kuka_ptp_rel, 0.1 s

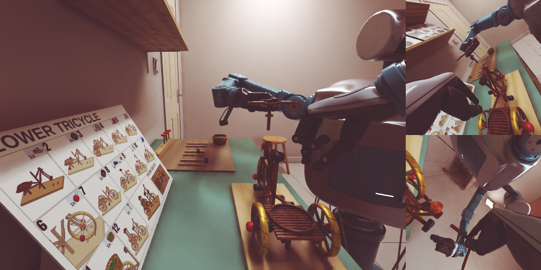R joints 30 108 -12 126 -157 -49 171, 461 -204 1064, 74 67 -5, -67 74 4, 0, tips 16 38 124, 17 56 125, 7 45 62. L joints 115 10 -75 59 127 -74 -56, 577 -65 995, 0 -26 -97, 26 93 -25, 0, tips 15 -37 124, 16 -57 126, 6 -44 74. Torso joints 136. Base. Camera 923 10 1121, -69 -67 -25, -69 72 -1

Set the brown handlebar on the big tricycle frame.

R: PTP_REL {A1 -1.21, A2 0.81, A3 -0.26, A4 0.60, A5 0.85, A6 0.42, A7 -2.24}
